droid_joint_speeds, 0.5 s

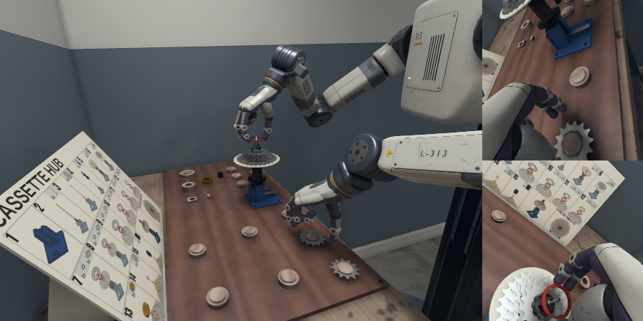R joints 50 13 -48 108 30 -96 34, 541 13 1032, 1 0 -100, 91 42 1, 38, tips 15 19 125, 24 72 125, 6 72 125, -10 41 62, -21 40 56. L joints 46 69 -83 128 30 -42 42, 401 196 866, 1 -1 -100, -81 58 -1, 77, tips 15 0 124, 23 -92 126, 7 -92 125, -10 -40 66, -21 -39 60. Torso joints 755. Base. Camera 488 693 1210, 13 -93 -34, -99 -13 -5

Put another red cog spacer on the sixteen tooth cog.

[-0.04, 0.01, -0.02, -0.02, -0.03, 0.05, -0.01, 0.76, 0.000, 0.000, 0.000, 0.000, 0.000, 0.000, 0.000, 0.000, 0.000, 0.000, 0.000, 0.000, 0.000, 0.000, 0.000, -0.01, -0.01, 0.00, -0.01, -0.01, 0.01, 0.00, 0.20, 0.000, -0.002, 0.000, 0.000, 0.000, 0.000, 0.000, 0.000, 0.000, 0.000, 0.000, 0.000, 0.000, 0.000, 0.000, 0.000, 0.000, 0.000, 0.000]
